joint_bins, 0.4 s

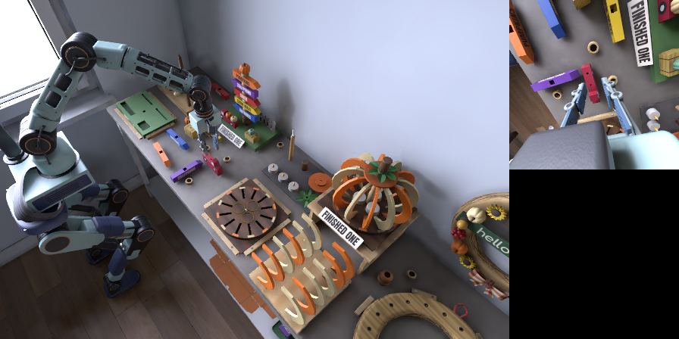R joints 19 38 -19 83 14 62 -129, 509 -299 93, 1 0 -100, 100 -4 1, 37. Torso joints 219. Base. Camera 90 -1091 1053, 39 49 -78, 77 -64 -1

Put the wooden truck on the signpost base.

133 131 129 134 129 119 123 69 128 128 128 128
